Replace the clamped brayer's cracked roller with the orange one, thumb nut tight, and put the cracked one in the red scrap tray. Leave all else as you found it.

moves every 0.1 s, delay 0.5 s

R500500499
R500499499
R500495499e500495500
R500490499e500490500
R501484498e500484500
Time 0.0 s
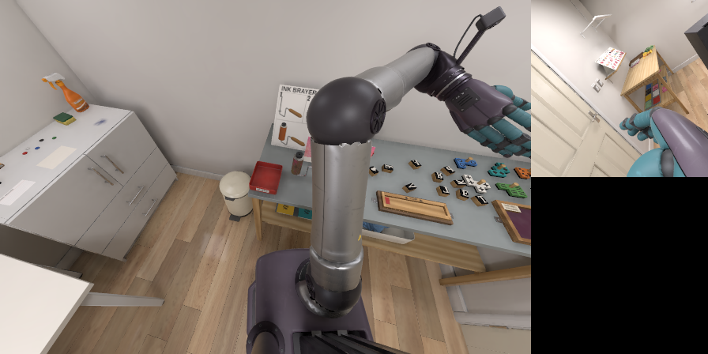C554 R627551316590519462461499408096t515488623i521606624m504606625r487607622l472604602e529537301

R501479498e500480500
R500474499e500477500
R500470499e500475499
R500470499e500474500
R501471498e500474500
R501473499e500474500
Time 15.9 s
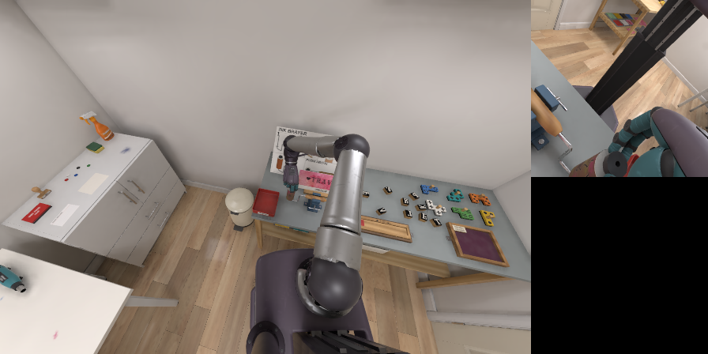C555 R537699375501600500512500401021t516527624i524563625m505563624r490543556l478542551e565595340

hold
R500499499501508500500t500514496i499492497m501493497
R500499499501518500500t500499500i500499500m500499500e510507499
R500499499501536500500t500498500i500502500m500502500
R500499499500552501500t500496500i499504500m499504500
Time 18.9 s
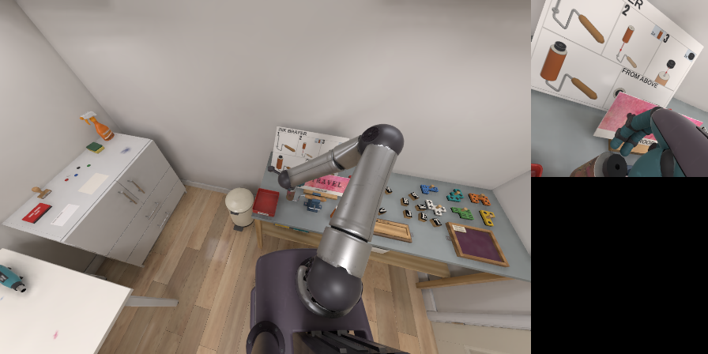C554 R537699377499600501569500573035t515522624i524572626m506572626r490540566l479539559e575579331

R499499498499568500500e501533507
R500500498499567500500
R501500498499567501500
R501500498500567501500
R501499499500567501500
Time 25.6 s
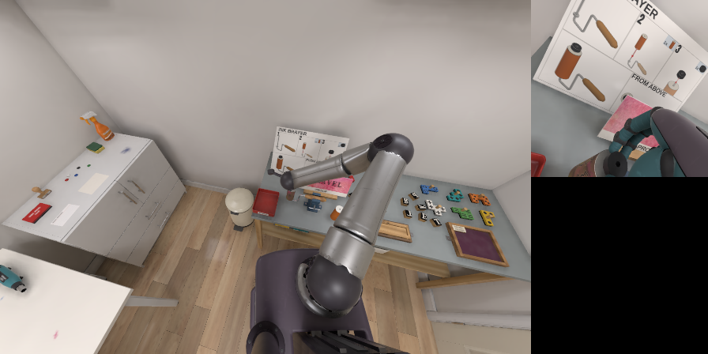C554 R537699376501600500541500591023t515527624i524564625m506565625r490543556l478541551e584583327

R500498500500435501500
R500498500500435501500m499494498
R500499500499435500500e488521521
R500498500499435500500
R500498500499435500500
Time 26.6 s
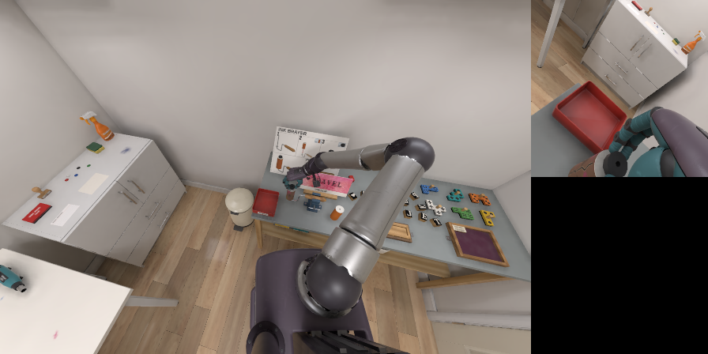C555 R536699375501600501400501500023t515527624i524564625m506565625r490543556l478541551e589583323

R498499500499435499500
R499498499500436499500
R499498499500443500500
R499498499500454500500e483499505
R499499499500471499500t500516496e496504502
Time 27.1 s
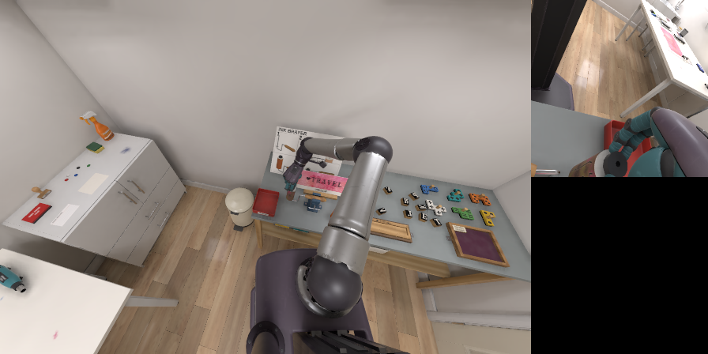C555 R537698375500600501445501416023t515527624i524564625m505565625r490543556l478541551e575593335

R499499499500486499500
hold
hold
hold
R499498499500508501500t499513497i499494499m500495499
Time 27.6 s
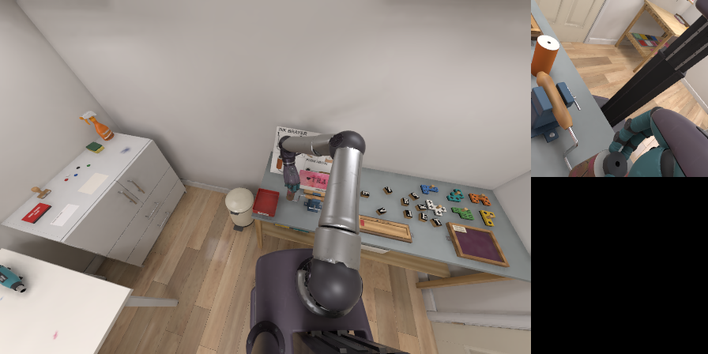C555 R537698375500600501532501405023t515527624i524564625m505565625r490543556l478541551e561593341

R499498499500518501500t500505499i500498499m500498499
R500499499500536500500t500499500i500501500m500501500
R500499498500551500500t501497500i500503500m500503500
R500499499501561500500t501496500i500504500m500504500
R501499499501564501500e542502484
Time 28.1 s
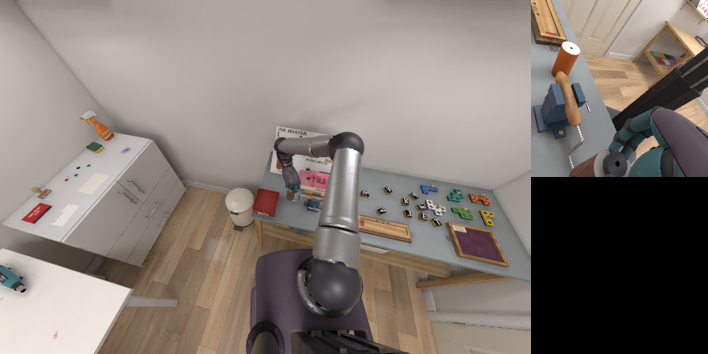C555 R537699375501600500543500410023t515527624i524565625m505565625r490543556l478541551e561594341

R501499499501565501500m500502500
R501499500500566501500m500502500r500499502l500499502
R501499500500566501500i499501500r500500504l500498505
R500499499501566501500m501501500r500499505
R501499499501566501500i500501500r500499503
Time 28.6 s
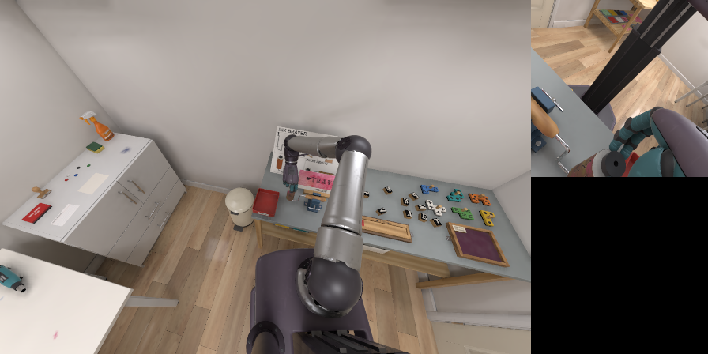C555 R537698375501600500489500401029t515524624i524568625m506568625r490543556l478541551e568596339

R501499498501567501500r500497504l501499503
R501499499501567501500i500501500r500498504
R500499499501566501500l501499502
R500499499501566501500r500500502l500500502
R501500498501566500500
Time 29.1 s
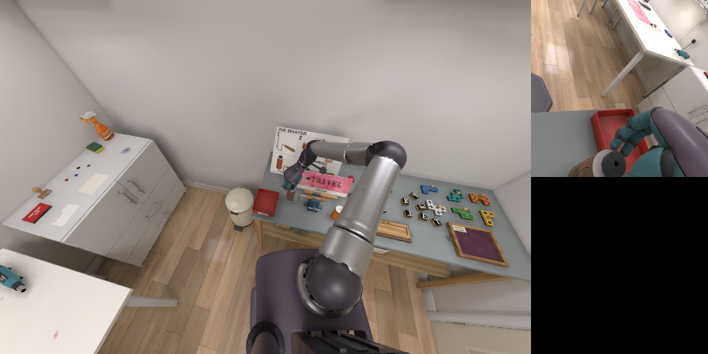C555 R536698376501600500411501454033t515523624i524570625m506571625r490542560l478539555e586592329

R501499498501566500500
R501499498501566499500r500500501e474484512
R501499498501566499500
R502500497500566498500
R502500497500566498500e462505529
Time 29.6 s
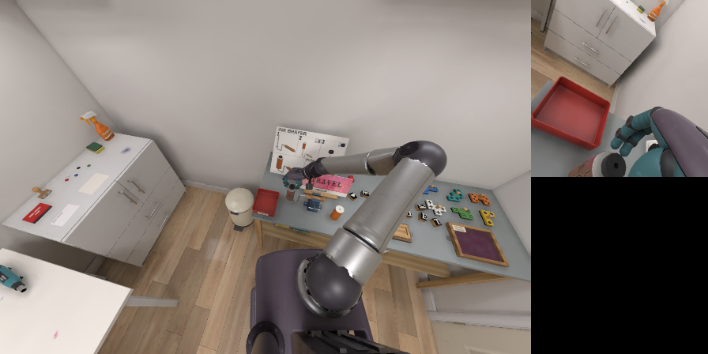C554 R536698376500600499413500550034t515522624i524571625m507571625r490540565l479538558e594580318

R501500497500565498500
R501500497500565499500
R500500497500565499500e467521526
R499499497500566499500
R499499497499566499500
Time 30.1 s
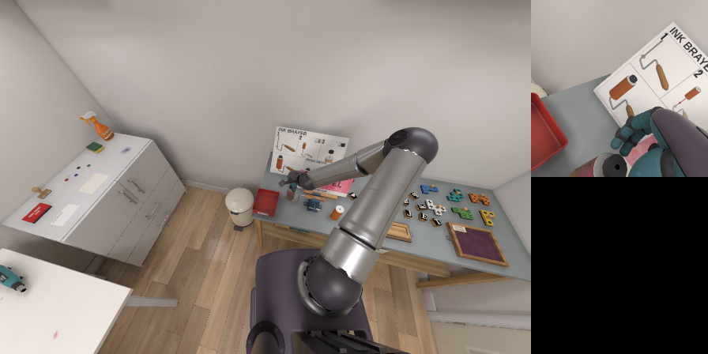C554 R536698377499600500495500600034t515522624i523571625m507571625r490540566l479539559e584574323

R500499497499566499500e481529518
R499499497499565499500
R500500497499565500500
R499500498499565500500
R500499498499566500500
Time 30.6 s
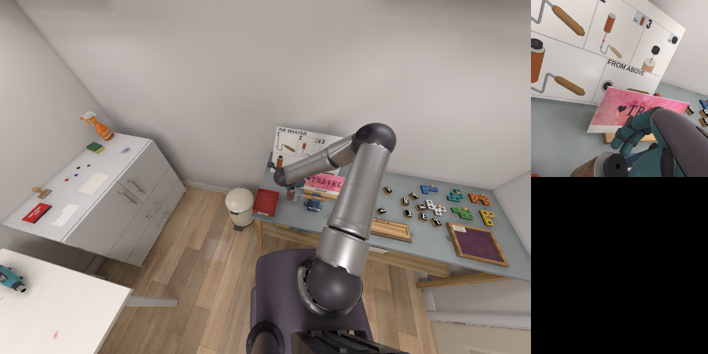C554 R537698376499600501581500559034t515522624i523571625m507571625r490540566l479539559e570581334

R500499499499566500500
R500499499500565501500
R501499499500565501500
R501499499500565501500
R501499499500565501500
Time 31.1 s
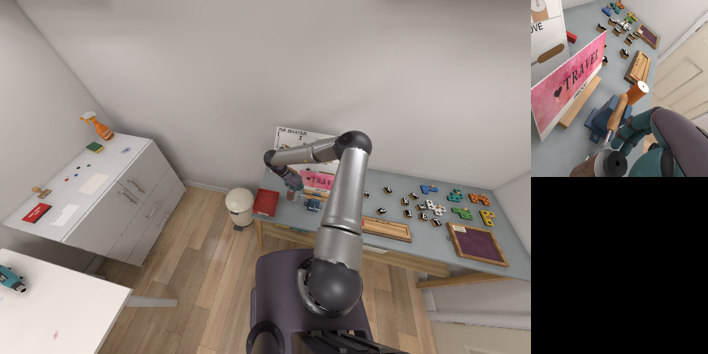C555 R537698376500600501593500464034t515522624i523571625m507571625r490540566l479539559e565593340

R501500499500565501500
R501500499500565501500
R501500499500566501500e551506471
R501499499500566501500e556509464
R501499498501566501500e559510456
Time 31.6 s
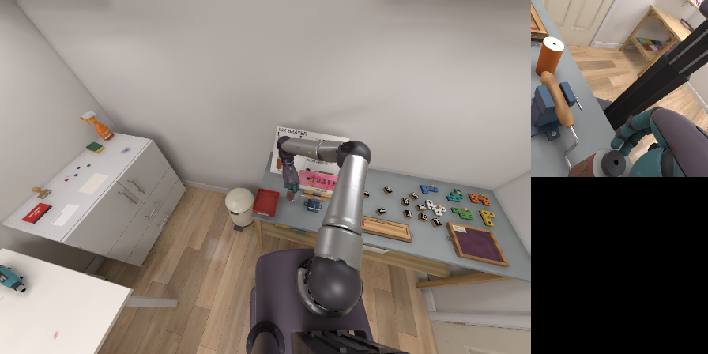C555 R536698375501600501520501402034t515522624i523571625m507571625r490540566l479539559e570602340

R501498499501565501500
R500499499501565501500e545496455
R500498499501564501500e535485459
R499498498502558501500
R499498498502548501500
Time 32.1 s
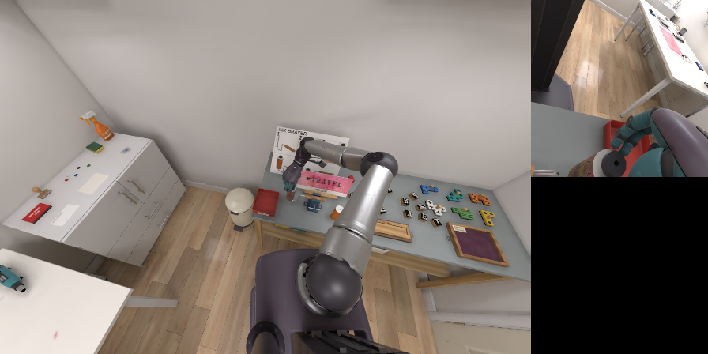C555 R536699376501600500429501429034t515522624i523571625m507571625r490540566l479539559e589605330

R499499498502531500500
hold
hold
hold
hold
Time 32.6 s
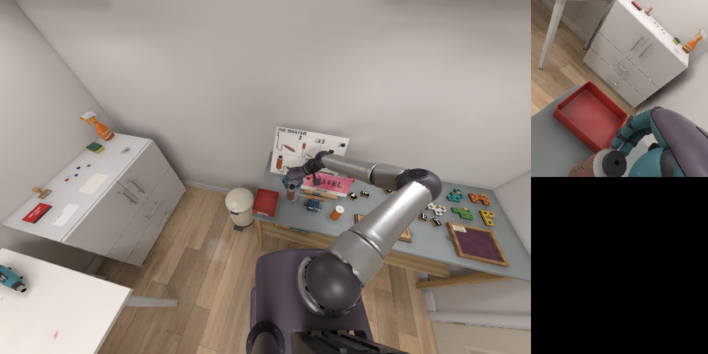C554 R536698376501600499402501518034t515522624i523571625m507571625r490540566l479539559e607601313

Rt500505500i500496500m500495500
hold
Rm500495500
R500499499t500499500i500496500m500497500
Ri500496500m500499500
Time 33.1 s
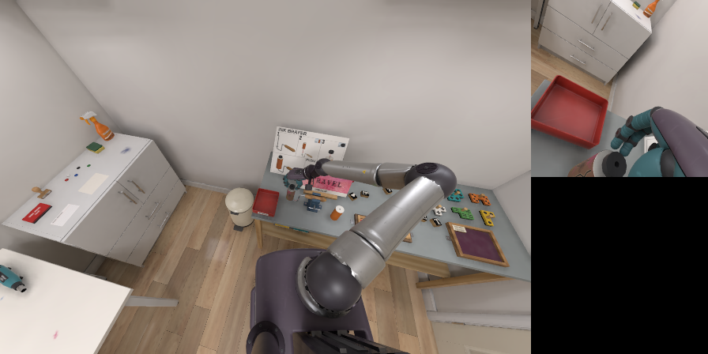C554 R536698376500600500410500544034t515522624i523571625m507571625r490540566l479539559e606593311

Rt500505499i500499500m500498499r500500499
Rt500510498i500498499m500496498r500500497l501501498
hold
R500499499500499500500t501510498i499497499m500495498r500500497l501501497
R499499499500493500500t501510498i499496499m499494498r500500497
R499499499500484500500r500500497l500500498
R499500499500472500500t500511497i500495499m499493498r500500497l500500498
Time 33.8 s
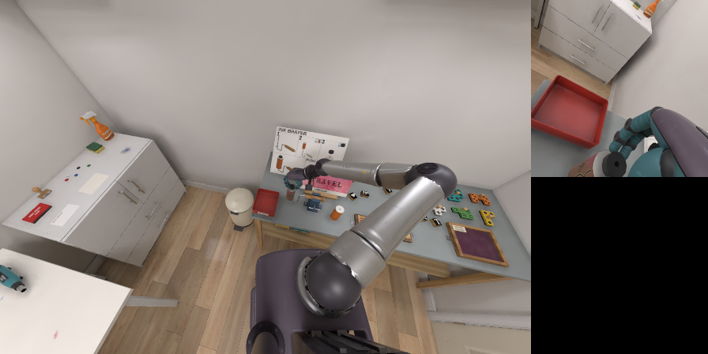C554 R536698376500600501410500544026t515525624i524566625m507566626r490540566l479539559e606593311

R499500499500461500500m500494498r500500497l500500498
R499500499500449500500
R500499499499441500500t499513497i499495499m500494498r500501497l500501498
R499499499499436500500t499515496i499494498m500493497l500501498
R499499499499434500500t499516495i499493498m500492497
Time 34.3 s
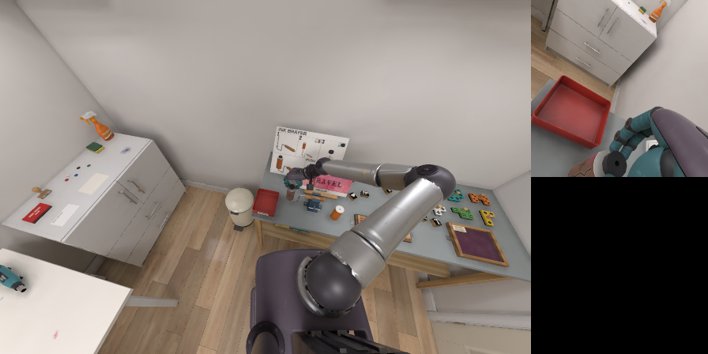C554 R537698376501600500407500537023t516527624i523566625m506565625r490540561l479540556e607596311

R499499499499433499500r499501499l500501499
R499499499500433499500l500501499
R499499499500433499500r499502499
R499499499499433499500
R499499499499432498500
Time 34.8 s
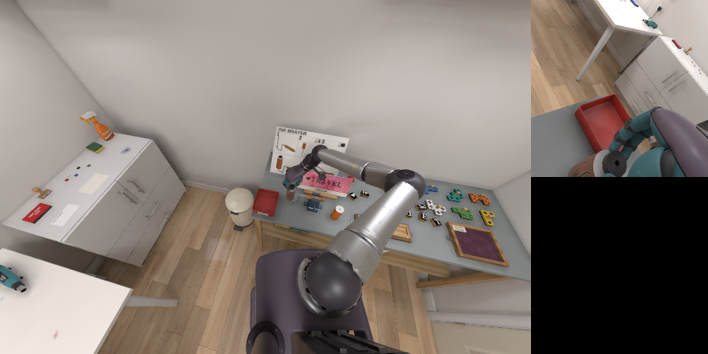C554 R537698376500600501407501464022t516528624i524565625m506565625r490541557l479541552e601610320

R499499499500432498500
R500499499500433499500
R500499499500433499500
R500499499500433499500
R500499499500433499500
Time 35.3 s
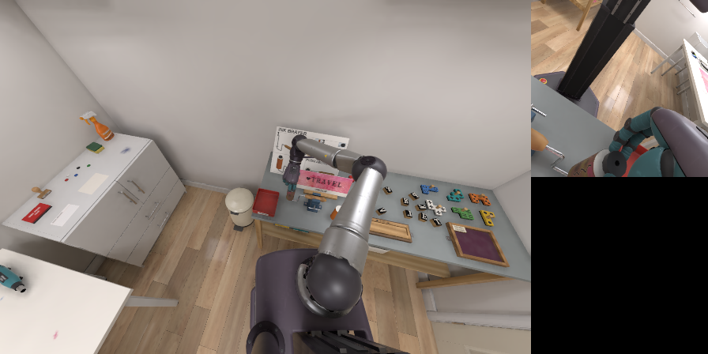C555 R537698376499600501481501402022t516528624i524565625m506564625r490542556l478542551e582612335

R500499499500433499500e500474496
R500499499500432499500
R500499499501433499500
R500499499500433499500e516471486
R500499499500433500500
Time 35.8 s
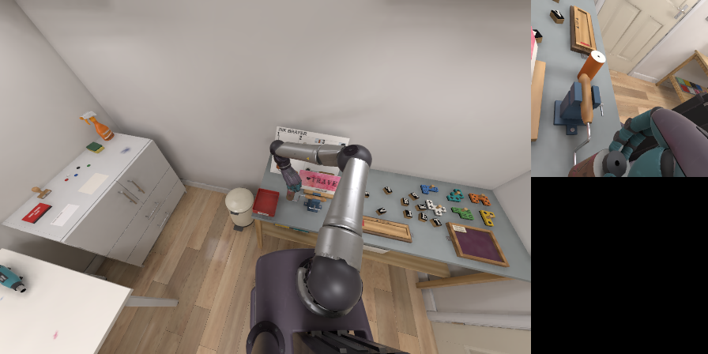C555 R537698375499600500573501432022t516528624i524565625m506564625r490542556l478542551e571604340

R500499499500434500500
R500498499500434500500e530474474
R500499499500434500500
R500499499500433500500
R500498499501433500500e532481468
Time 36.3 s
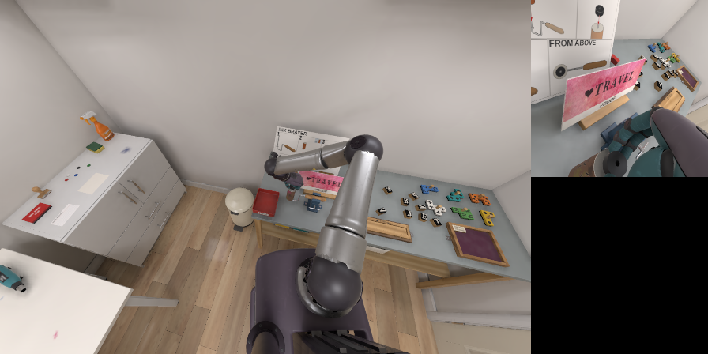C554 R537698376500600500596500526022t515528624i524565625m506565625r490542556l478542551e573592337

R500498499501433500500
R500499499500434501500
R500499499500434501500
R500499499500434501500
R500498499500433500500e503510503
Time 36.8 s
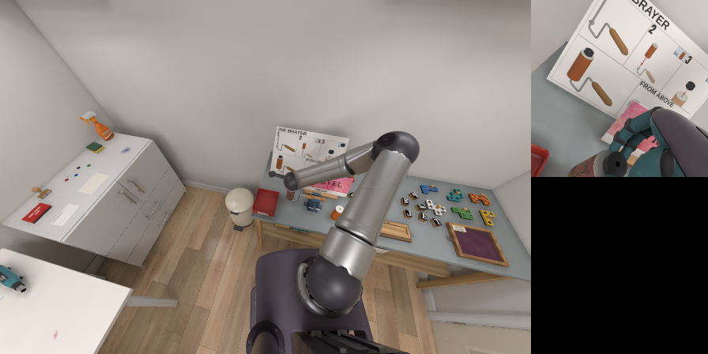C554 R536698376501600500529500596022t515527624i524564625m506564625r490542556l478542551e585580326

R500498500500433500500
R500498500499434500500
R500498500499434500500
R500498500499434500500e476526530
R500498500499434500500
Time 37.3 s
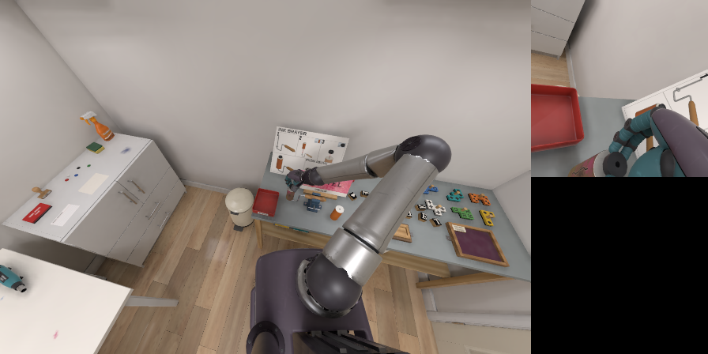C554 R536698376501600500434500575022t515527624i524564624m506564625r490542556l478542551e592576317

R499498500499434500500
R499498500499434500500
R499497500499434499500
R499497500499434499500
R499497500499434499500
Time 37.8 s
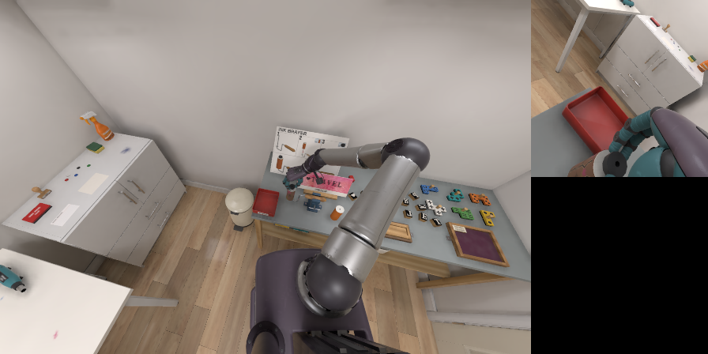C555 R537698375501600501401501484022t515527624i524564625m506564625r490542556l478542551e588585325

R499498499499435499500
R498499499500444499500
R498499500500455499500e478496505
R499499500500473500500
R499499500500487500500
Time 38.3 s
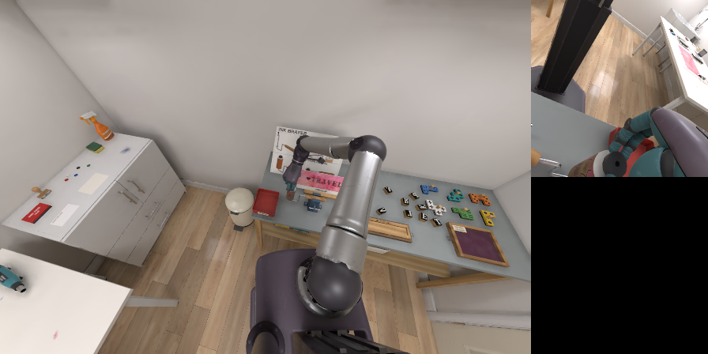C555 R537698375500600501461501408022t515528624i524564625m506564625r490542556l478542551e572593337

hold
hold
hold
R500496499
R500493498500501500500
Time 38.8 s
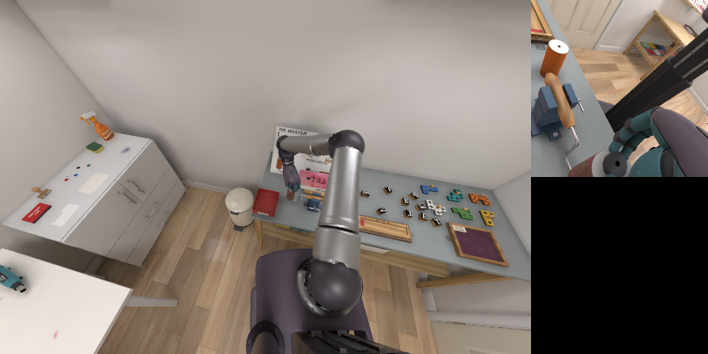C555 R537697376500600500537500407022t514528624i524564625m506564625r490542556l478542551e560592341

R501491492500505500500
R502492486500512500500
R503495485500525500500
R503499487500537500500t502516496i498494498
R503501489500545500500
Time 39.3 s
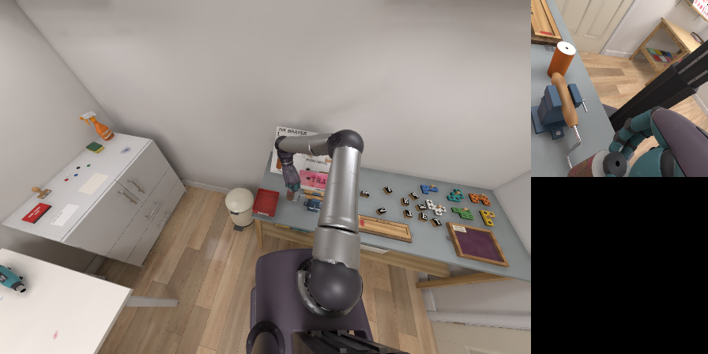C555 R537697376500600500540500408022t515528624i524564625m506565625r490542556l478542551e559592341

R502502489500548501500
R502502489500549501500e537499484
R502503488500549501500
R502504488501549501500
R502504487501549502500
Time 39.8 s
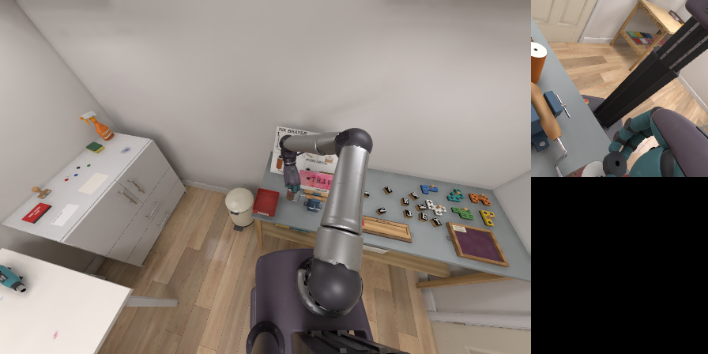C555 R537694371501600500515500401022t514528624i524565625m506564625r490542556l478542551e565589339

R502504486501549502500
R503505485501549502500
R502506485501549501500
R502507485501549501500
R502508486501549501500
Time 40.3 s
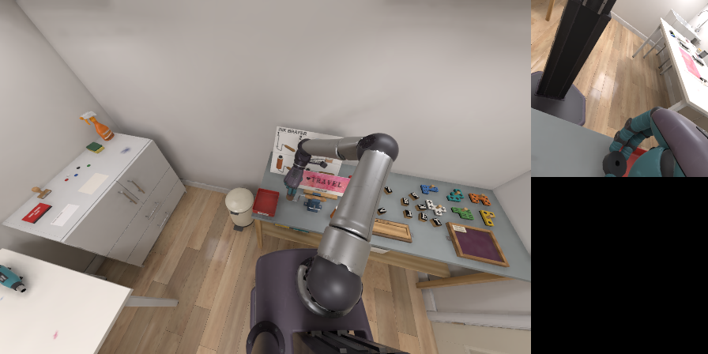C555 R538696367501600500445501416022t515528624i523565625m506564625r490542556l478542551e579588332

R502510487501549501500
R502511488502549501500
R502512489502549500500
R502513489501549500500
R501516489501547500500
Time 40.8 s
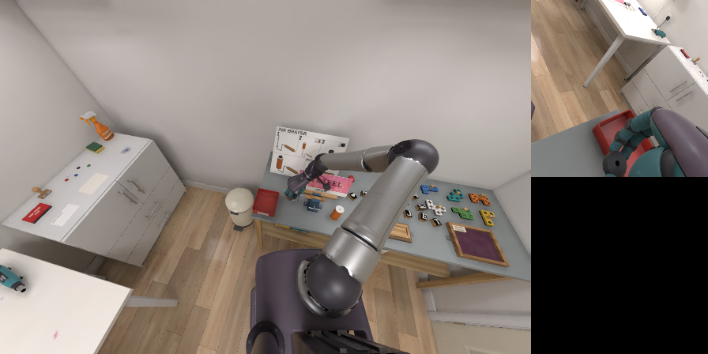C554 R538699361500600501403500475022t515528624i523565625m506564625r490542556l478542551e594582319

R501527487501538500500
R501538487501527499500
R501551488501515499500e522566492
R501557491e515571493
R500553494
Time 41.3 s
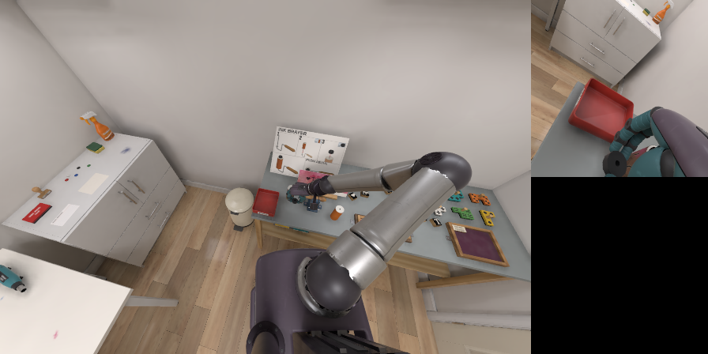C554 R539705357500600502416499554022t515528624i523565625m506564625r490542556l478542551e606584307

R500543496
R499529498
R499518499
R500509499
hold
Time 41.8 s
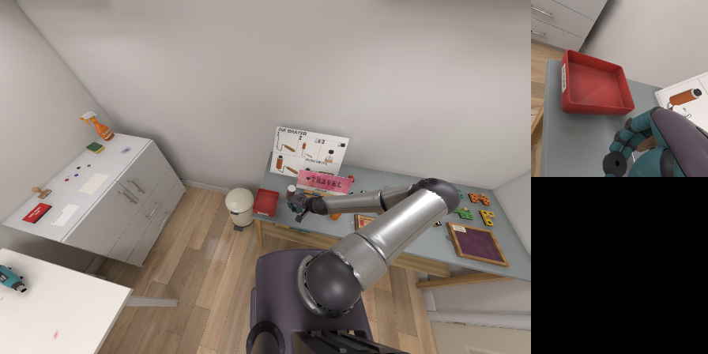C554 R540721353502600503437499578022t515528624i523565625m506564625r490542556l478542551e613605305

hold
hold
R500499499
hold
hold
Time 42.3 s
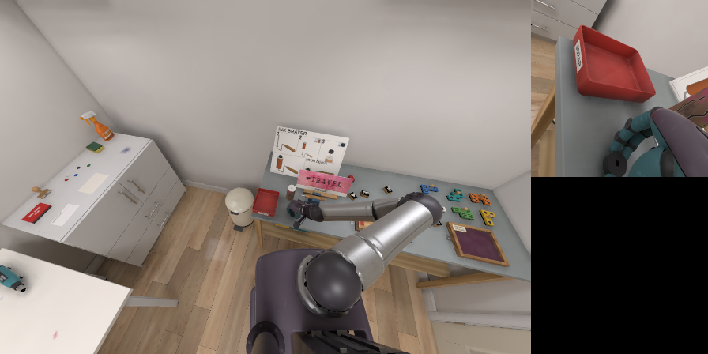C554 R540734352502600503437499578022t515528624i523565624m506564625r490542556l478542551e614619304

hold
R500500499500503500500t501510498i499496499m500495498
R500501499500505500500t500502500i500499500m500499500
R500500499500506500500t500498500i500502500m500502500
R500498499t500496500i500504500m500504500
R500493500500503500500t500492500i500509500m500510500r500499501l500499501
R499485499t500481500i500520501m500521500r501497503l500500503
R499470499t500485500i500515501m500517500r500498506l500499503
R499457499m500510500l501498506
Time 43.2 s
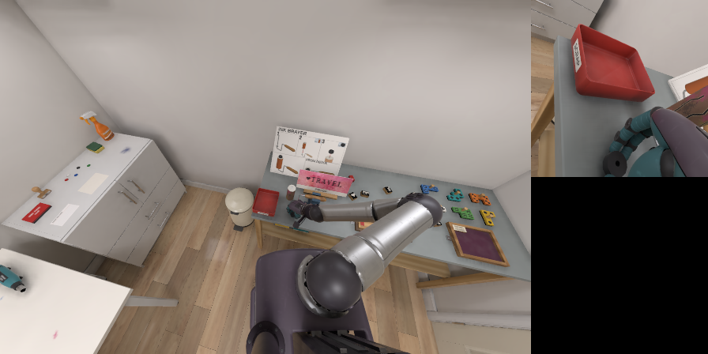C554 R540734352502600503439499579023t515527624i523565625m506565625r490542556l478542551e614619303

R499444499i500502500r500500503e497443499
R499438500r500500502l500500503
R499434502r500500502l500500502
R499435505500501501500r500500502
R499445509497511505500r500500502
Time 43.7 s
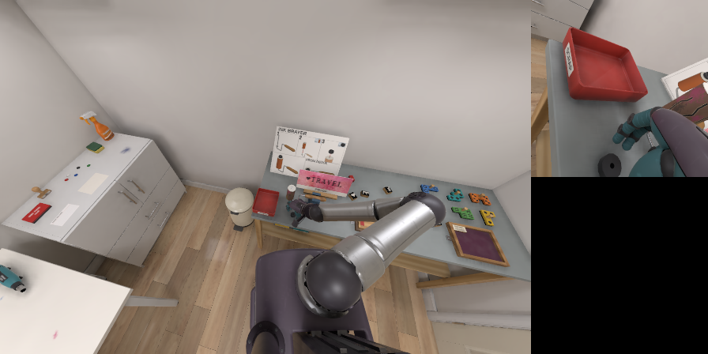C554 R540729352502600503443499582057t515511624i523583626m506584625r490540559l478541553e614615303

R499457512495523509500r500500502l501500501
R500471514494533514500e502489488
R501480515495540517500e514512485
R502488515496543519500e524533483
R502492515498544520500
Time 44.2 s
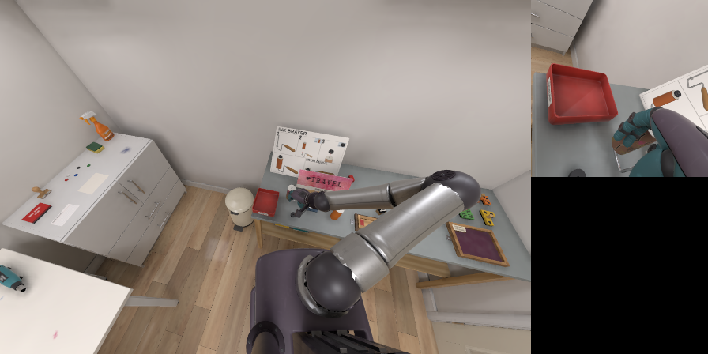C554 R540703353502600503443499582062t515508624i523585626m506586625r490540564l478539559e610587302

R502497515501544520500
R501500515504544520500
R500502514507544519500e517585489
R499503513510544518500e506590495
R498505511512544516500e495592502
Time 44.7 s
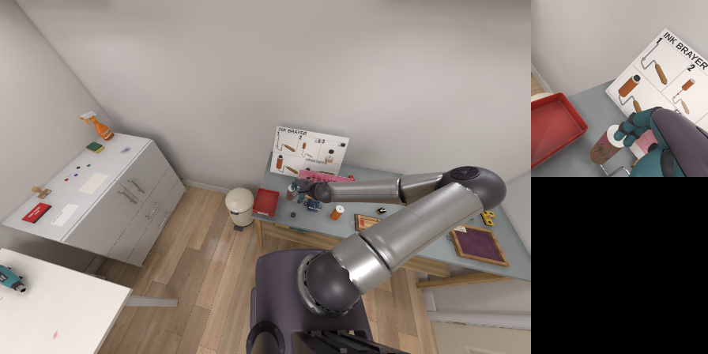C554 R539690359482598499488498599062t515508624i523585626m506586625r490540566l479539560e611582297

R498507509513541514500e485584508
R497515510509529509500e483563511
R497521511e485540510
R498519508e491519507
hold
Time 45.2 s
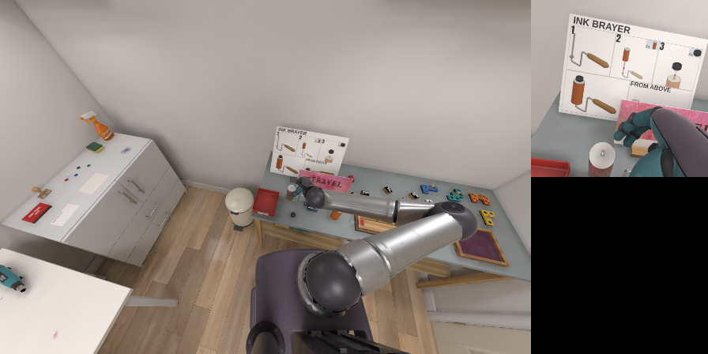C554 R539689367460588525552499585062t515508624i523585626m506586625r490540566l479539560e620613292

hold
hold
hold
R497509503t500506500i500496500m501495500
R495518507
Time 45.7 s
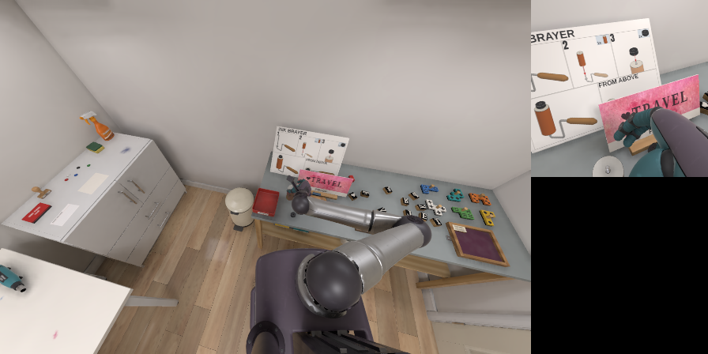C554 R539695373464579550581500559062t515508624i523585626m506586625r490540566l479539560e615638295

R495526507i500496500m500495500
R496528505t500504500i500496500m500495500
R498527502t500504500i500495500m500495500e494515500
R499524500t500504500i500495500m500495500e495514498
R500515499t500504500i500495500m500495500
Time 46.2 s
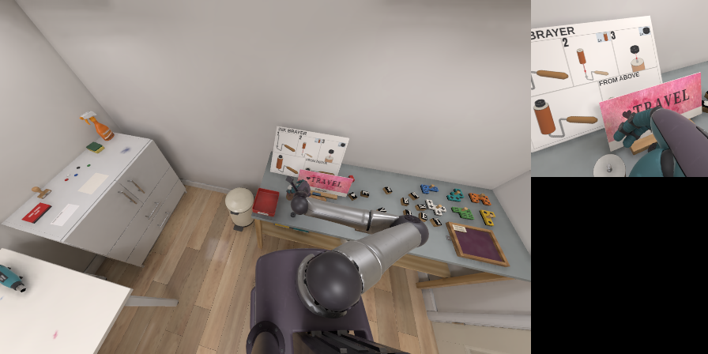C554 R538698374464579550581500559058t515511624i523583626m506583625r490540566l479539560e614639295

R500507499t500504500i500494500m500495500
Rt500504500i500494500m500495500
Rt500499500i500494500m500499500
Rt500501500i500499500m500499500
Rt501512498i500495498m500494498r500500499l500500499
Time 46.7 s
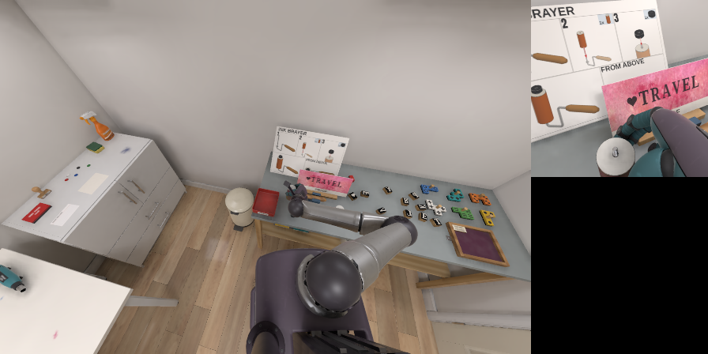C554 R537709376464579550581500559044t515517624i523576626m506576625r490540566l479539560e611645297

Rt502523495i499490497m499489496r500500497l500500497
Rt503530492i499486496m499486495
Rr500500497
R500498499i498486496m500485495r500500497l501501498
R500490499t502528492l501501498
R500480499r500500497l501501498
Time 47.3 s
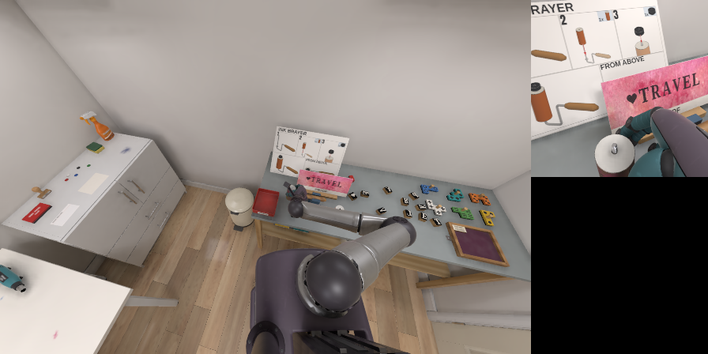C554 R537710376464579550581500559037t515519624i524571625m507572625r490540565l479539559e611646297

R500467499i499486497r500501497l500500498e506485501
R500457498e507481501
R500451499r500501498l500500498e509477501
R500449499e507475503
R499450499e507475503
